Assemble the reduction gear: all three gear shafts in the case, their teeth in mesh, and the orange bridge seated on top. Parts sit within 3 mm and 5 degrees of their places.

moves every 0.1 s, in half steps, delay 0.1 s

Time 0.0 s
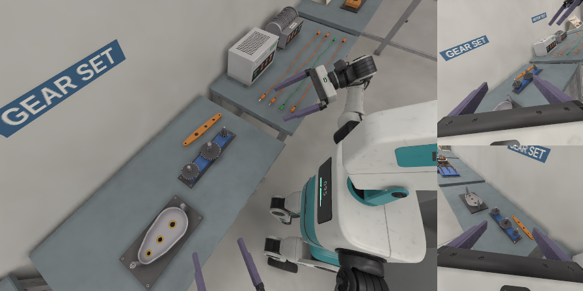C560 R557641379416554496490492599128e653653424 L498658261468516594592528526128e567702177

hold
B500500494
B500500480
B500500462
R501500502 L500500503 B500500448
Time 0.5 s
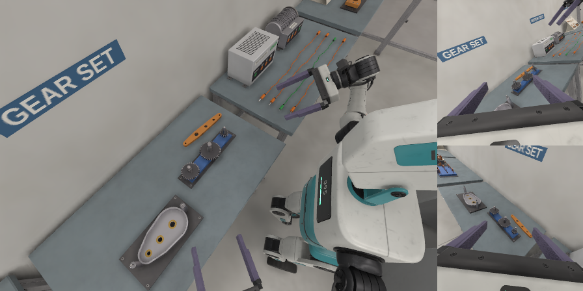C560 R561641381416554499494492599128e656653423 L497658266472516595593528523128e564702179

B500500442
R501500502 B500500443
L500500500 B500500452
B500500468
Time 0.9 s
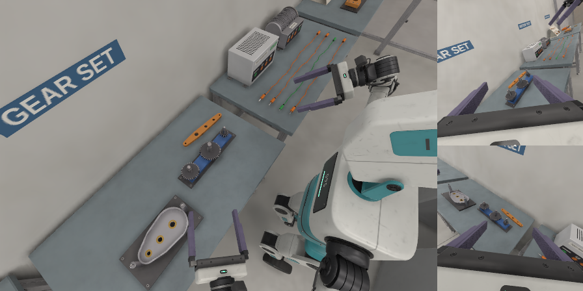C560 R579641391417554515512492599128e683654413 L495658290490516598596528505128e543702192

R499500498 B500500487
R497500497 L499500496
hold
hold
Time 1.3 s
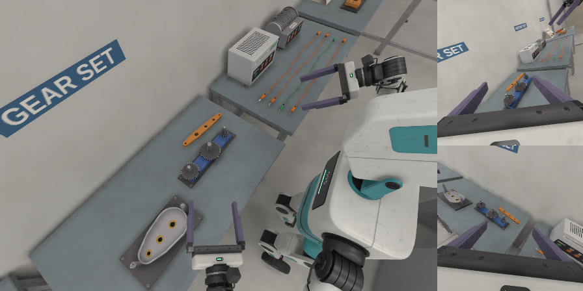C560 R581641391417554517514492599128e685653412 L495658292492516598596528503128e541702194

hold
L500508516495496497460
L499518534488492492460
L498526555483486485460
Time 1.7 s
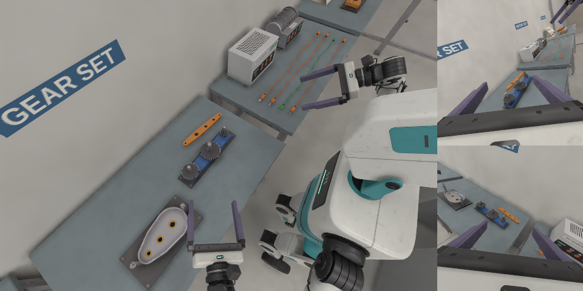C560 R581641391417554517514492599128e685653412 L495660294491519598596526504128e540701193

L499532570478482482500
L500532564479484483460
L500528554483486485477
L498526548484486487500e454448516
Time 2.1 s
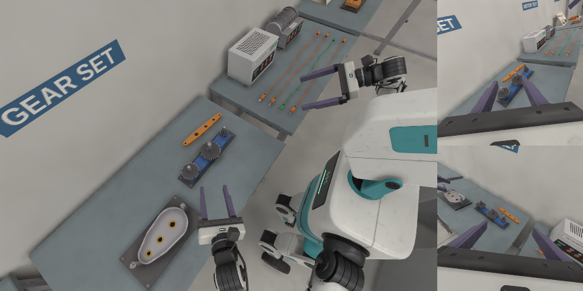C560 R581641391417554517515492599128e685653412 L495667309483537591598514513065e531680188

L498526548486484488500e448490544
L498526552486482488500
L500528554483482488500
L499530562480480485500
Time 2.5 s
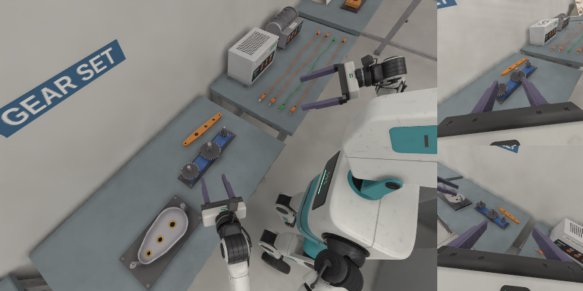C560 R581641391417554517515491599128e685653412 L494672319476547585597508523065e522680196

L499534572479476483500
L500538574477474485500
L500540574477472485500
L499540572479472486500
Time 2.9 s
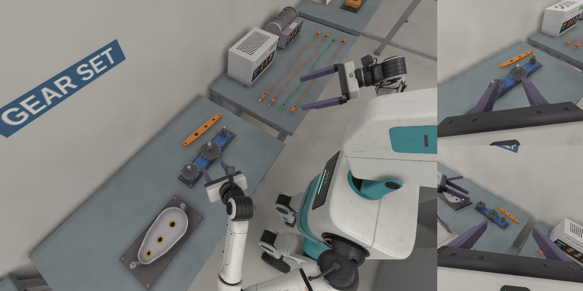C560 R581641391417554517515491599128e685653412 L494680334469564571592501539065e508682223

L502542573480474488500
L502546573487482490500
L502548573493490495500
L502550570496494498500
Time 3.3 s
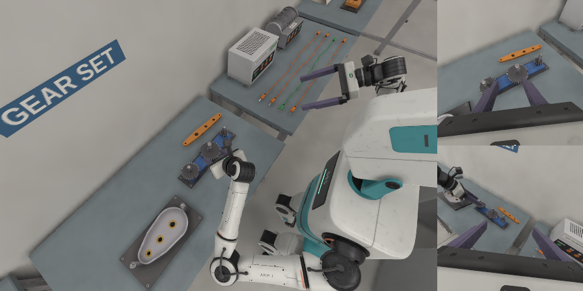C560 R581642391417554517515492599128e685653412 L494690351464575556584500553065e504680249

L503548567497494500500
L502538550499496498500
L501526533500498497500
L501514517
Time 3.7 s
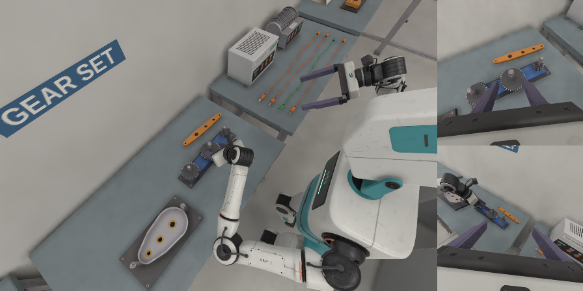C560 R581641391417554517515492599128e685653412 L495699364463577553582500557065e507682262

L501508507
hold
L498502501500500500500
L498500501
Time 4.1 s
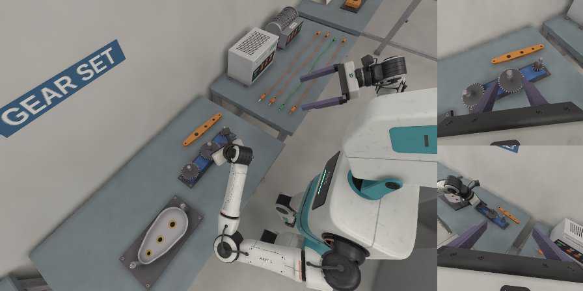C560 R581641391417554517514492599128e685653412 L495700365463577553582500557065e507683263

hold
hold
L496510508
L490522516
L483538527
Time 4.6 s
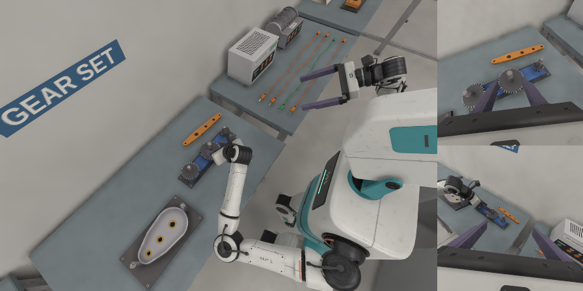C560 R581641391417554517514492599128e685653412 L494701366463576553582500557065e508683263

L476546534
L478546533
L483540527
L487526518
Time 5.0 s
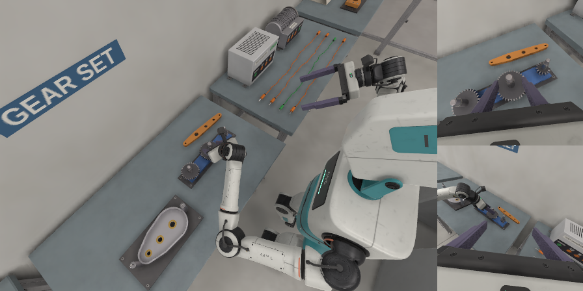C560 R581641391417554517515492599128e685653412 L489711373463577552582500557065e510686267

L492516512
hold
hold
L500500500
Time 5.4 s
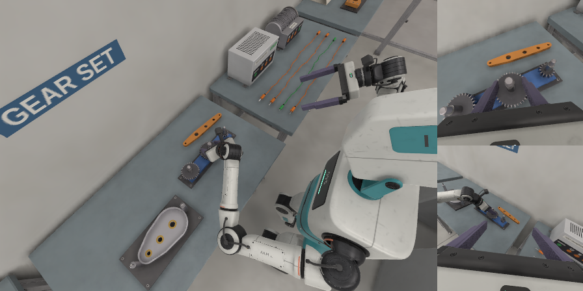C560 R581641391417554517514492599128e685653412 L488714375463577553582500557065e511687268

L500500500500500500460
L500500500500500500460
L500500500500500500460
hold
L500500500500500500460
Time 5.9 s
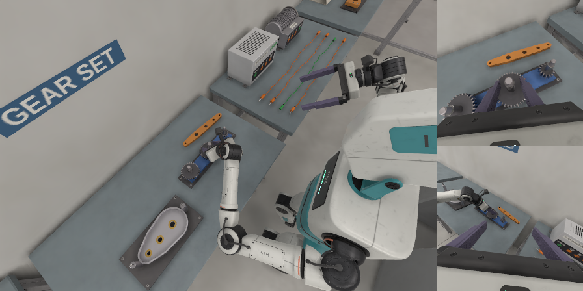C560 R581641391417554517514492599128e685653412 L488714375463577553582500557033e511687268

L500500500500500500467
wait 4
L500488500
L500470500
L500434500
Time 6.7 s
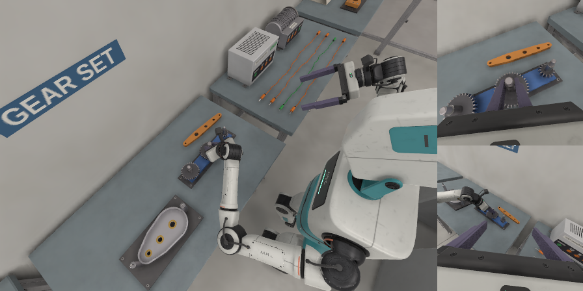C560 R581642391417554517515492599128e685654412 L488714375464577552582500557025e510686269

L499398498503498503500
L496384488503496503500
L490386472503494500500
L477404446504488502500
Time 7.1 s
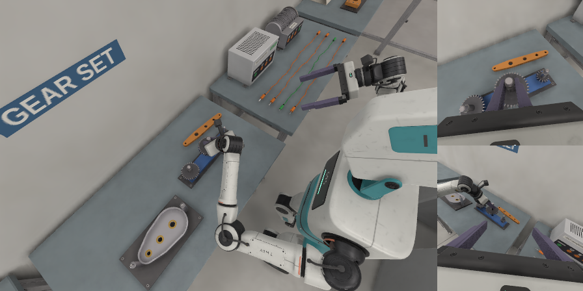C560 R581641391417554517514492599128e685653412 L487696373463577551581500559025e508675271

L466432425503482503500
L456464407501480502500
L453480399501478502500e485510430
L451490394501478502500
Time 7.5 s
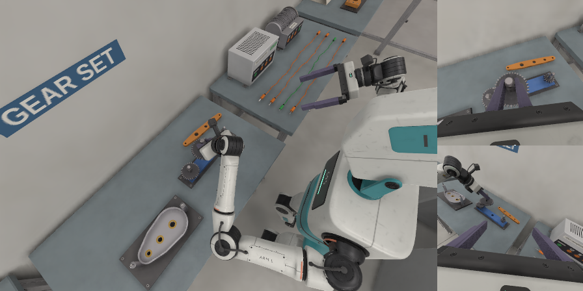C560 R581642391417554517514492599128e685654412 L479684356456577546573500569025e504673259

L452492392501478502500
L452492392501478502500
L453492394500480500500
L453492394500480500500
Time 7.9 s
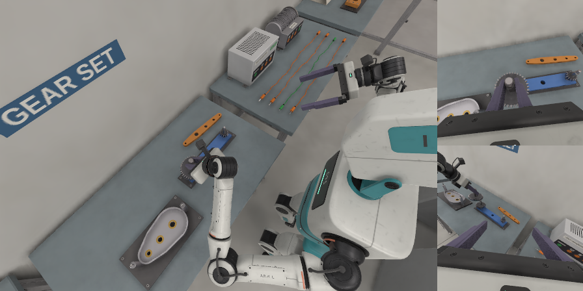C560 R580641391417554517514492599128e685654412 L470684336450577540562500578025e503674247

L453492394500478503500
L453492394500478503500
L456494394501480502500
L457496396501478502500
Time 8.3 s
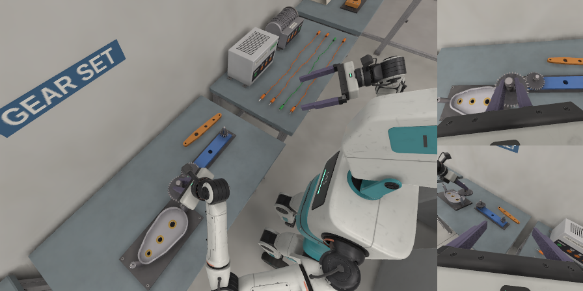C560 R580641391417554517514492599128e685654412 L458684310444577531548500588025e505675225

L458504400498474501500
L464520416498480501500
L474540436500488500500
L487558462500494500500
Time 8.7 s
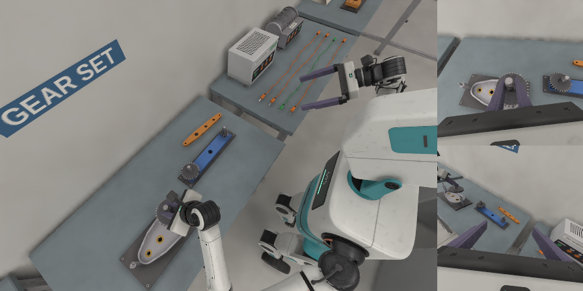C560 R580641391417554517514492599128e685654412 L449689290440577522534500594025e510676212

L496566483500496503500
L502554496500496500500
L503534497
L502512499
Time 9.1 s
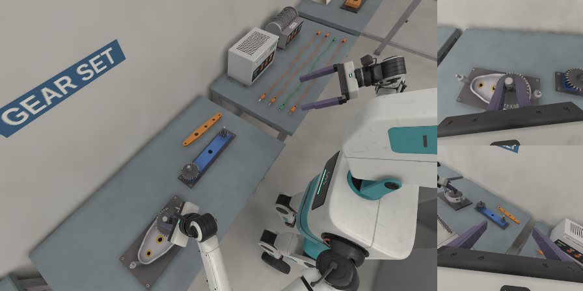C560 R580641391417554517514492599128e685654412 L448702287439577520531500595025e513679208

L504504499500500503500
hold
L503494500
hold
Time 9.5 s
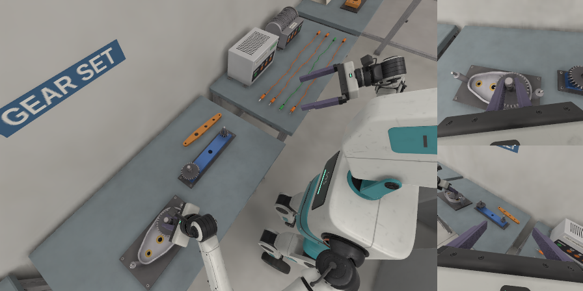C560 R580641391417554517514492599128e685654412 L448705287439577520531500595025e514680208

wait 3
L504490499
L504488499
hold
hold
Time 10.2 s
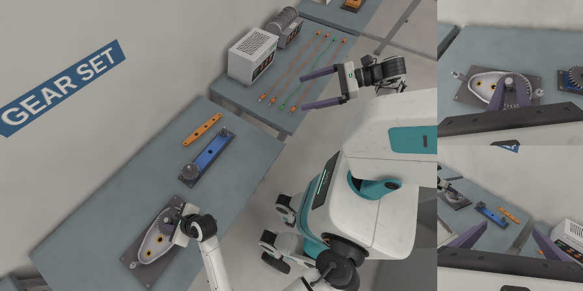C560 R580641391417554517514492599128e685654412 L448705286439577520531500595025e514680208

hold
L504496499
L504502499
L504508499
L502512499
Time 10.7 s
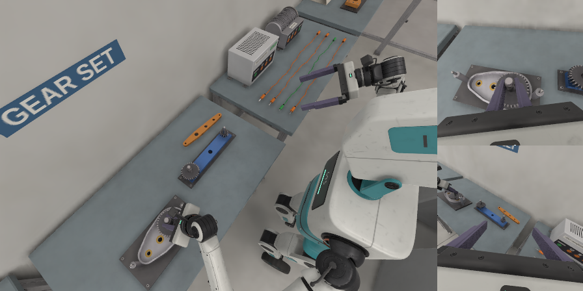C560 R580641391417554517514492599128e685654412 L448706286439577520531500595025e515680207

L503512500
L503510500
L504510499
L504510499
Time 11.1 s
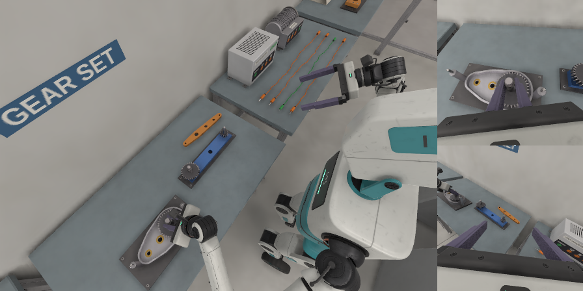C560 R580641391417554517514492599128e685654412 L447710286439576520531500595025e515681207

L504506499
L504500499
hold
L504494499
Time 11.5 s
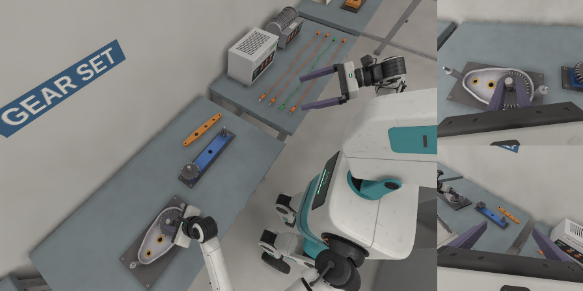C560 R580642391417554517514492599128e685654412 L448713286439576520531500595025e516682206

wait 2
L503500500499500498511
hold
L503498500500500500500
hold
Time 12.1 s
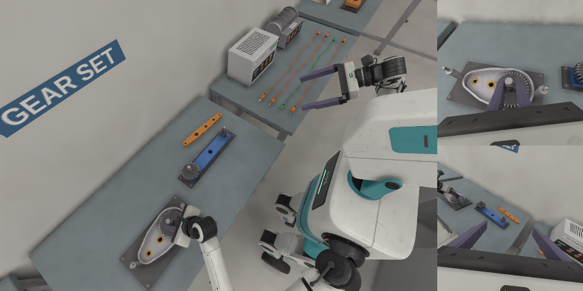C560 R581641391417554517514492599128e685653412 L448712287439576520531500595036e516682206

hold
hold
L503494497
L510476497
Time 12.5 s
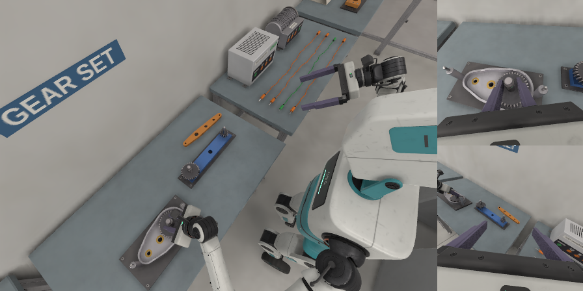C560 R581642391417554517515492599128e685654412 L448712286439576520531500595036e516682206

L517450496500500500510
L526426497
L533420512500504500529
L538434534499512498500
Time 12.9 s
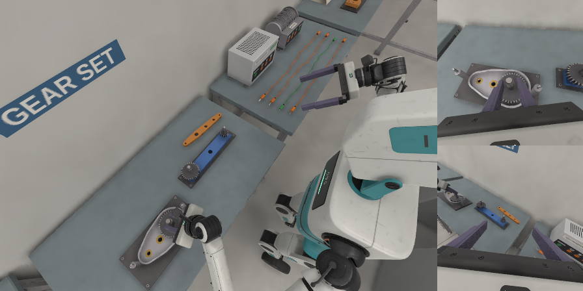C560 R581641391417554517515492599128e685654412 L452700286438576520531500595055e514678207

L538458560499522498500
L536482584500530500500
L536498599500536500500
L537506606500538500500
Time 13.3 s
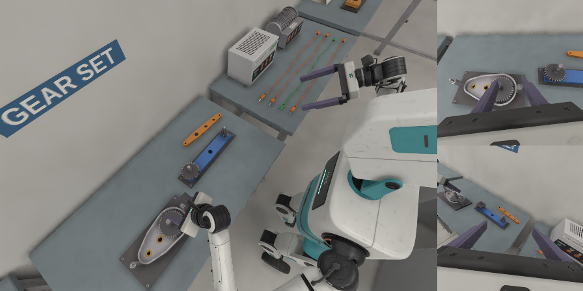C560 R581641391417554517515492599128e685654412 L460692298442576529545500589065e510678214

L534510603502530499500
L532516595502518499500
L530518589501510502500
L529522584501506502500
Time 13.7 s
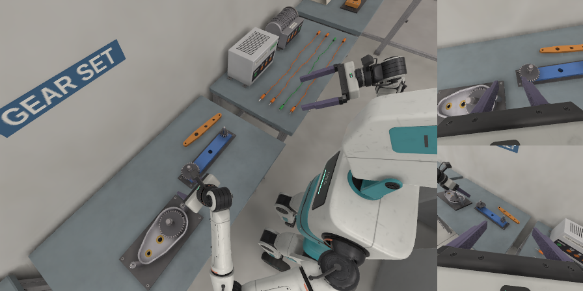C560 R581641391417554517515492599128e685654412 L468695322451577541564500577065e506681232

L525520572501504502500
L518514552500504500500
L512508531
L505504516
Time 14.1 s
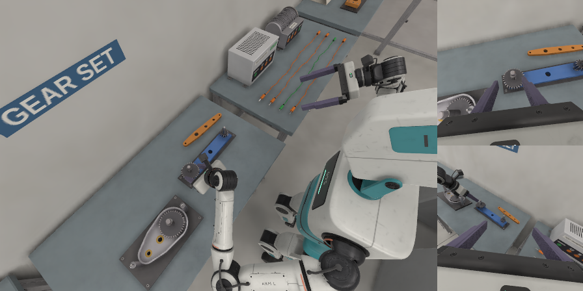C560 R581642391417554517515492599128e685654412 L472699335451577542566501575065e505683241

hold
hold
L500500500
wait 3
L500502500
L499504498
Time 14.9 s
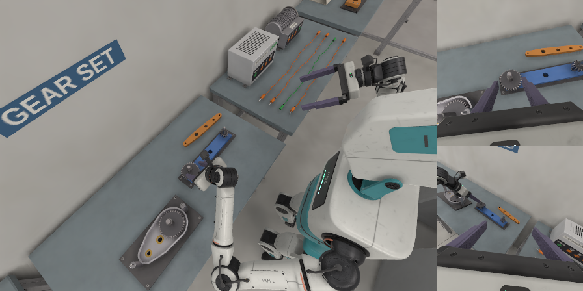C560 R581641391417554517514492599128e685654412 L473699338452577542566500575065e505683243

hold
hold
hold
L494510505
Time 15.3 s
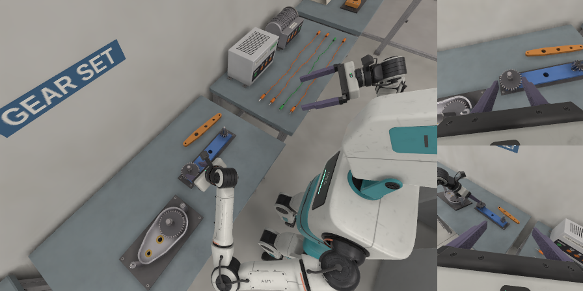C560 R581641391417554517515492599128e685654412 L473700337452577542566500575065e505683242

L486522511
L477538519
L473544524
L475544523
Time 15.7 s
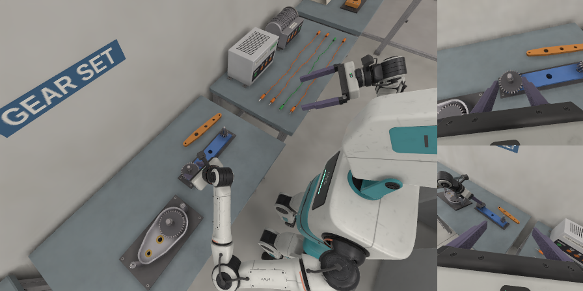C560 R581641391417554517515492599128e685654412 L469707341452577542566500575065e506685244

L477538519
L483524514
L491514508
L497506503
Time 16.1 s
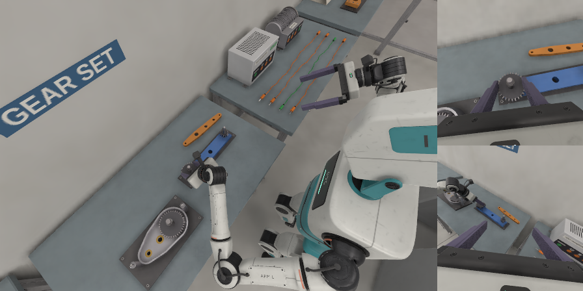C560 R581641391417554517515492599128e685654412 L465713344452577542566500575065e507687246

hold
L501500502
L500500500501500502460
L500500500500500500460
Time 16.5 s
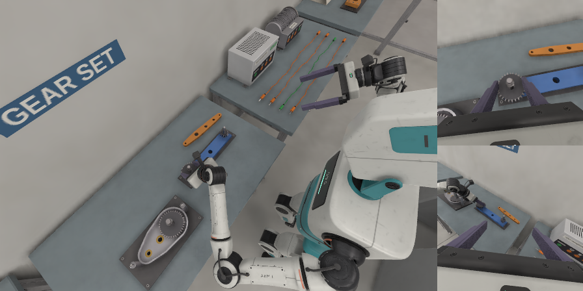C560 R581641391417554517514492599128e685654412 L465713344451576542566500575065e507688246

L500500500500500500460
hold
hold
L500500500500500500460
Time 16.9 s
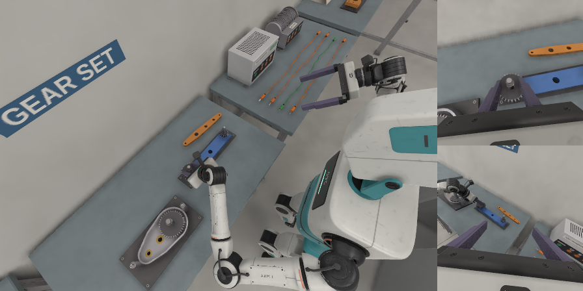C560 R581641391417554517514492599128e685654412 L465713345451576542566501575027e507688246

L500500500500500500473
hold
hold
hold
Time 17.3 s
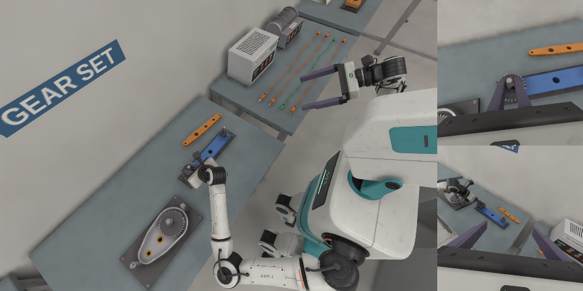C560 R581641391417554517515492599128e685654412 L465713345451576543566500575021e507688246

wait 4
L499490498
L499474498
L499440498
L499406498501498502500
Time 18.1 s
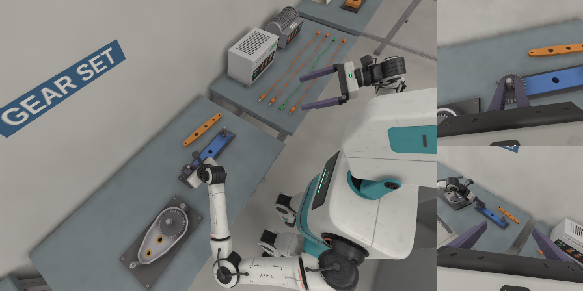C560 R580642391417554517514492599128e685654412 L465709344452577542566500575021e506685247

L497392490501496502500
L494388479503496503500
L483406457503490503500
L475430433501484502500
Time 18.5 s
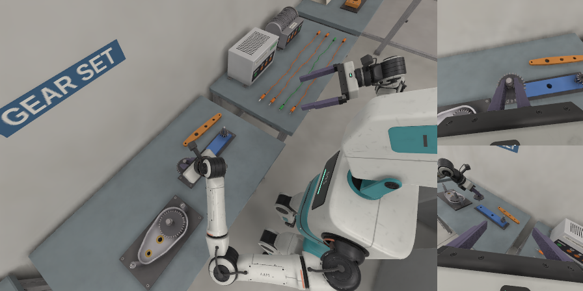C560 R581641391417554517514492599128e685654412 L463687339450577540563500578021e503675248

L468460415501478502500
L462478405501474502500
L462490398501474502500
L460492396501476502500
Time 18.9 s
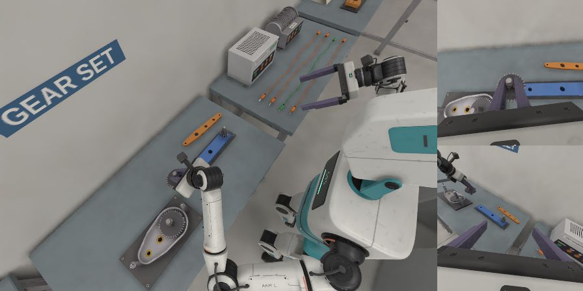C560 R581642391417554517514492599128e685654412 L455683319444577531548500588021e503673237

L462494395500476500500
L462496395500476500500e514506440
L462494395498476501500e515504445
L462496395498476501500e516496443
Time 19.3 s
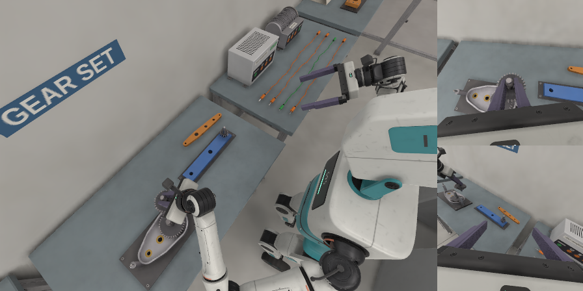C560 R581641391417554517514492599128e685653411 L446683296439577520531500595021e506674223

L463500399501472502500
L466508407501472502500
L474524423498480501500
L482542443498490501500
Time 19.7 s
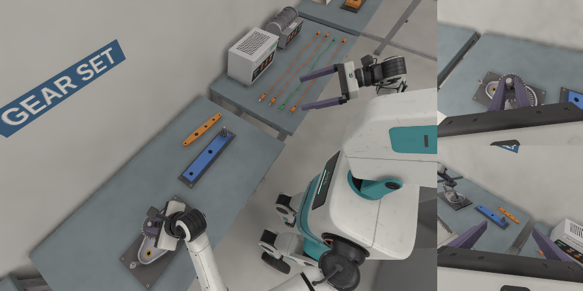C560 R581641391417554517514492599128e685653411 L438686276436577509514500599021e510673213

L491562466500494500500
L497568484500496500500
L502554496
L503532500498498501500
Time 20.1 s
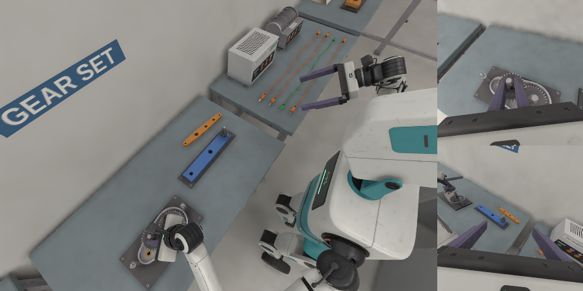C560 R580641391417554517514492599128e685653411 L436701271436577507511500599021e514677206

L503512500
L503504500
L503498500
L503496500
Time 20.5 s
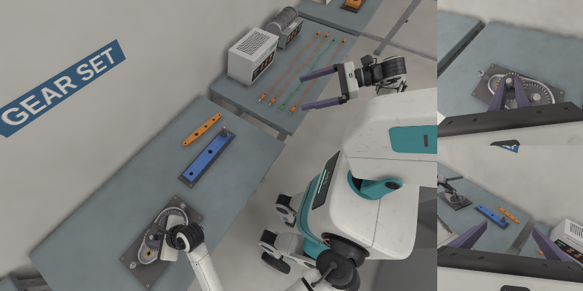C560 R581641391417554517514492599128e685653411 L436704271436577506510500600021e514678206

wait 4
L503492500
L503490500
L503492500501500502500
hold
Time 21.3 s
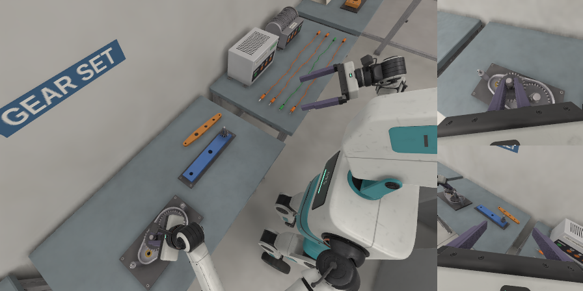C560 R581641391417554517514492599128e685653411 L436703271436577506510500600021e514678206

L503494500
hold
L503498500
L503504500
L503510500
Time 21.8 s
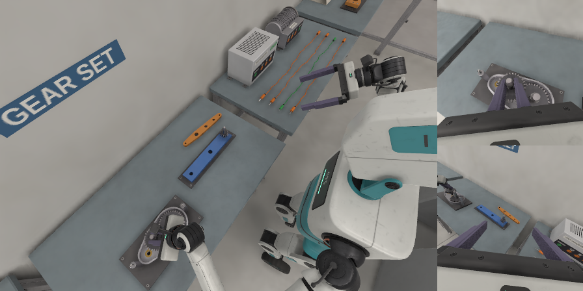C560 R581641391417554517514492599128e685653411 L437704271436577506510500600021e515679206

L503512500
L503514500
L503512500
L503512500
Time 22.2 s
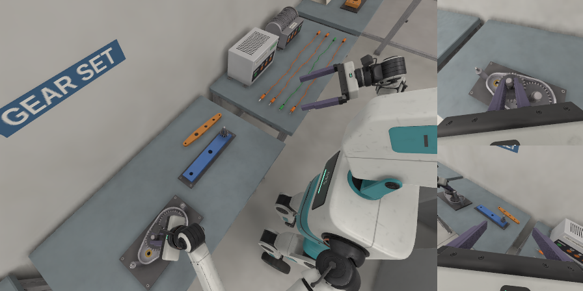C560 R581641391417554517514492599128e685653411 L437708272436577506510500600021e516680205

L503514500
L503510500
L503502500
hold
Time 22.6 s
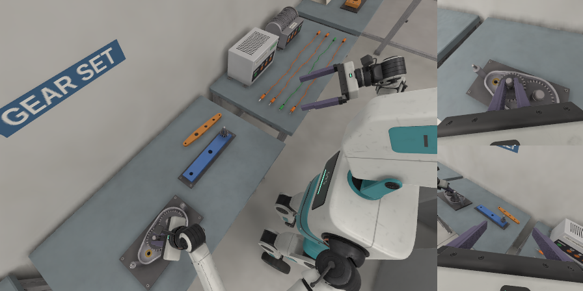C560 R580642391417554517514492599128e685653411 L437711271436577506510500600021e516681205

hold
hold
L501498502500500500512
hold
hold
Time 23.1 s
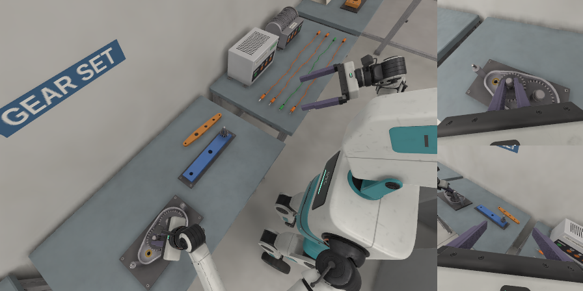C560 R581641391417554517514492599128e685653411 L436711272436576506510500600033e516681205

hold
L503496497
L509480498
L517454499500500500510
